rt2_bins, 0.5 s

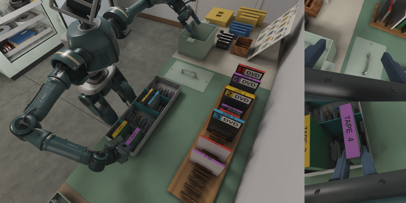R 410 -365 87, 9 71 -70, 99 -13 0, 21. L 484 381 294, 70 0 -71, -1 -100 0, 110. Base. Camera 715 -613 892, -31 52 -79, 90 43 -7

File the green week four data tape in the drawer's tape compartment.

0 129 128 128 128 127 128 183 128 128 128 128 128 128 0 128 128 128
